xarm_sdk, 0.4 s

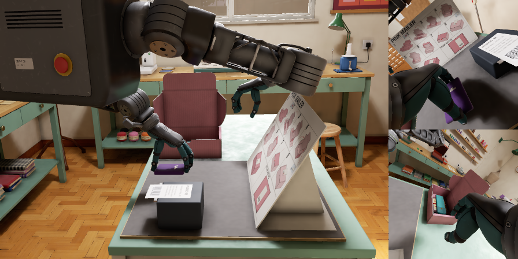R 551 -288 994, 4 17 -98, 20 96 18, 46, tips 15 17 125, 21 78 125, 4 77 125, -12 78 122. L 234 -142 894, 0 0 -100, -24 97 0, 86, tips 16 7 125, 21 -94 125, 4 -95 125, -13 -95 122. Base. Camera -751 -615 1362, 88 35 -31, 36 -93 -3
right.set_servo_cartesian([550.6, -288.0, 993.5, 169.8, 0.2, 168.4])
right.set_gripper_position(403)
right.move_thumb(15.0, 16.8, 124.5)
right.move_index(21.3, 77.6, 125.5)
right.move_middle(3.8, 76.9, 125.4)
right.move_ring(-12.3, 78.0, 121.6)
left.set_servo_cartesian([234.1, -142.1, 893.6, -179.9, 0.1, -166.3])
left.set_gripper_position(764)
left.move_thumb(15.6, 6.8, 124.7)
left.move_index(21.0, -94.1, 125.4)
left.move_middle(4.3, -94.8, 125.0)
left.move_ring(-12.8, -95.0, 121.7)
base.move(0.0, 0.0, 0.0)

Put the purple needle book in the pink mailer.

right.set_servo_cartesian([550.8, -288.1, 993.7, 169.8, 0.3, 168.4])
right.move_thumb(15.1, 17.0, 124.6)
right.move_middle(3.7, 76.2, 124.8)
right.move_ring(-12.3, 78.1, 121.6)
left.set_servo_cartesian([329.4, -126.7, 928.1, -179.9, 0.1, -163.8])
left.set_gripper_position(631)
left.move_thumb(15.6, -8.3, 127.4)
left.move_index(20.9, -84.5, 126.5)
left.move_middle(4.3, -90.1, 125.1)
left.move_ring(-12.6, -92.5, 122.4)
base.move(0.0, 0.1, 0.0)
